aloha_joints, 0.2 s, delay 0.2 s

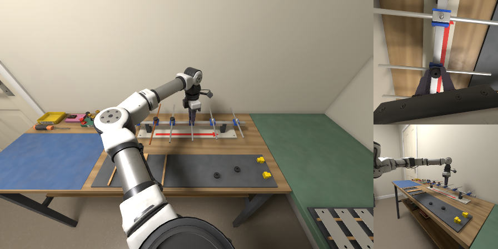R joints -40 99 87 83 81 94 27, 818 -27 913, 0 -1 -100, -95 -32 0, 25. Torso joints 570. Base. Head 0 42. Camera 254 0 1368, 74 0 -67, 0 -100 0
[-0.694, 1.723, 1.518, 1.457, 1.420, 1.634, 0.474, 0.22, 0.570, 0.000, 0.000, 0.000, 0.002, 0.731]

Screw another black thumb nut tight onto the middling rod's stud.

[-0.696, 1.696, 1.485, 1.459, 1.450, 1.661, 1.459, 0.14, 0.570, 0.000, 0.000, 0.000, 0.002, 0.731]
